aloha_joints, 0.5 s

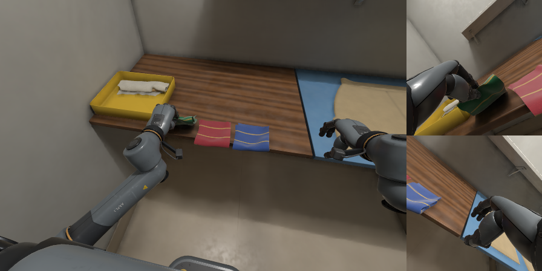R joints 93 106 -125 138 7 -39 100, 514 -279 119, 25 0 -97, 97 0 25, 50, tips 17 13 124, 27 80 125, 6 80 125, -13 40 67. L joints -9 31 -24 121 -37 -37 63, 560 208 84, 67 0 -74, -74 -2 -67, 0, tips 17 -36 125, 24 -52 125, 6 -52 126, -14 -43 57. Torso joints 598. Base. Head 11 50. Camera 125 15 548, 62 13 -77, 20 -98 0
[-0.166, 0.550, -0.419, 2.109, -0.646, -0.652, 1.108, 0.00, 0.017, -0.036, 0.125, 0.024, -0.052, 0.125, 0.006, -0.052, 0.126, -0.014, -0.043, 0.057, 1.624, 1.843, -2.190, 2.415, 0.128, -0.680, 1.740, 0.53, 0.017, 0.013, 0.124, 0.027, 0.080, 0.125, 0.006, 0.080, 0.125, -0.013, 0.040, 0.067, 0.598, 0.000, 0.000, 0.000, 0.199, 0.880]

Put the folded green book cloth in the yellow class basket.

[0.057, 0.707, -0.427, 2.209, -0.178, -0.984, 0.926, 0.00, 0.019, -0.063, 0.115, 0.023, -0.038, 0.121, 0.006, -0.040, 0.120, -0.013, -0.042, 0.057, 1.625, 1.844, -2.190, 2.415, 0.130, -0.680, 1.739, 0.52, 0.017, 0.013, 0.124, 0.026, 0.079, 0.124, 0.006, 0.080, 0.125, -0.013, 0.040, 0.067, 0.597, 0.000, 0.000, 0.000, 0.200, 0.881]
